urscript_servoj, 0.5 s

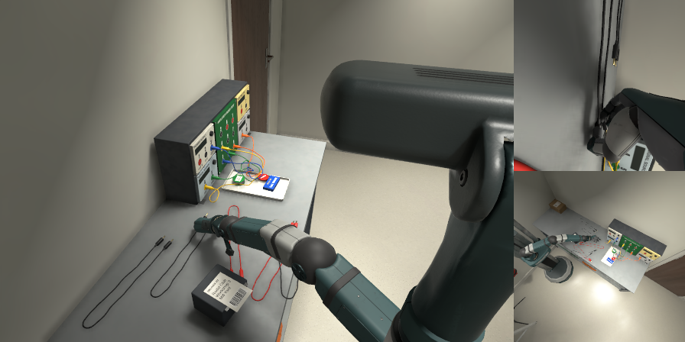R joints -58 73 49 -1 -62, 527 698 2, 74 17 -65, -22 98 0, 4, tips 17 33 106, 18 60 108, 7 44 74. Torso joints 620. Base. Camera -218 257 857, 77 26 -58, 33 -95 0
servoj([-1.0083, 1.2746, 0.8567, -0.0134, -1.0858])
rq_move(245)
set_thumb([0.017, 0.033, 0.106])
set_index([0.018, 0.060, 0.108])
set_middle([0.007, 0.044, 0.074])
set_torso([0.620])
set_base([0.000, 0.000, 0.0000])

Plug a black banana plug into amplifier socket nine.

servoj([-1.0064, 1.2805, 0.8504, -0.0079, -1.0885])
rq_move(255)
set_thumb([0.019, 0.042, 0.101])
set_index([0.020, 0.049, 0.103])
set_middle([0.007, 0.044, 0.071])
set_base([0.000, 0.000, -0.0003])
